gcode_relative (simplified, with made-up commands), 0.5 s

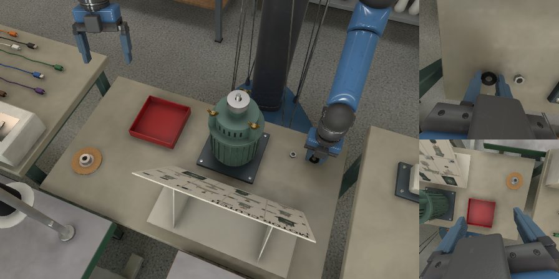R 435 -426 350, 34 6 -94, 17 -99 0, 94. L 439 164 28, 0 0 -100, -17 -98 0, 31. Base. Camera 938 -45 914, -49 -13 -86, -20 98 -3

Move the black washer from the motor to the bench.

T2 G91 G1 X-0.1 Y0.3 Z-15.6 A0.0 B0.0 C0.0 S0.7
